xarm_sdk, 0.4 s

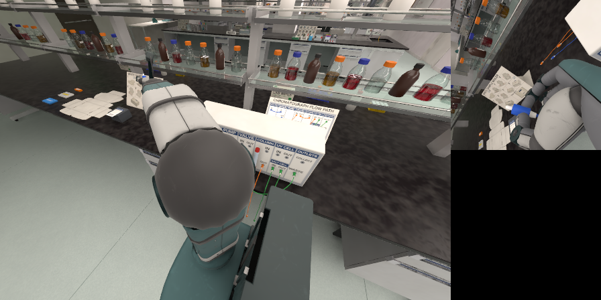R 502 -315 1333, 99 -11 6, -6 -82 -56, 1, tips 17 35 106, 20 57 108, 7 45 63. Base. Head -66 46. Camera -29 99 1559, 29 -64 -72, -91 -41 0
arm.set_servo_cartesian([501.5, -314.5, 1332.8, -84.4, -55.6, -100.9])
arm.set_gripper_position(9)
arm.move_thumb(17.4, 34.8, 106.1)
arm.move_index(19.7, 56.8, 107.9)
arm.move_middle(6.6, 44.8, 62.7)
base.move(0.0, 0.0, 0.0)
head.move(-65.9, 45.7)

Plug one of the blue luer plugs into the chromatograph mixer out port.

arm.set_servo_cartesian([503.6, -314.7, 1332.0, -84.6, -55.6, -100.9])
arm.set_gripper_position(2)
arm.move_thumb(18.0, 42.4, 102.0)
arm.move_index(20.5, 48.9, 103.7)
arm.move_middle(6.6, 45.3, 62.1)
base.move(-4.7, 0.0, -0.1)
head.move(-65.7, 45.7)
